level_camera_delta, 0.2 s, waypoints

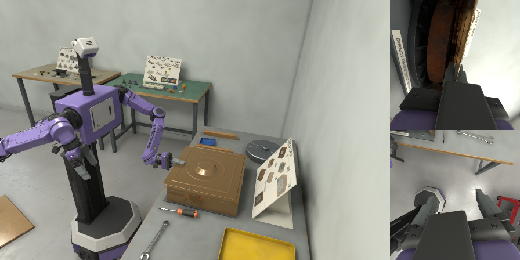R -427 667 863, 38 93 3, 7 0 -100, 94. L -44 851 1170, 96 0 -28, 0 -100 0, 7. Base. Camera 941, 2 47 88, 100 -3 0

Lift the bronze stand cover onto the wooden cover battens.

R502501499500500500500 L507490499498500495493 B500500500
